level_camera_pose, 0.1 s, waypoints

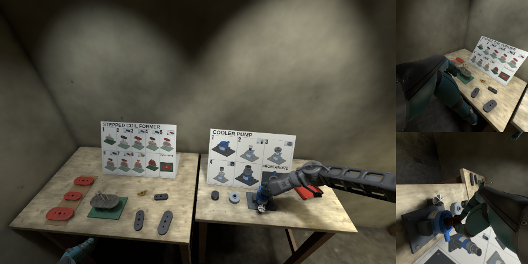R 309 696 456, -24 83 50, -90 -1 -43, 5, tips 15 32 124, 15 61 125, 7 44 65, -10 41 58. L -215 470 127, 30 78 55, 86 4 -51, 96, tips 15 12 123, 21 -106 124, 4 -106 125, -13 -107 122. Base. Camera 799, 0 62 79, 100 0 0
R577674364476583550410499457005t500500500i500500500m500500500r500500500 L446617282530578555586504449096t500500500i500500500m500500500r500500500 B500500500

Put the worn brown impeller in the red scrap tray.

R579668365476583550409499458000t500506499i501495498r500500499
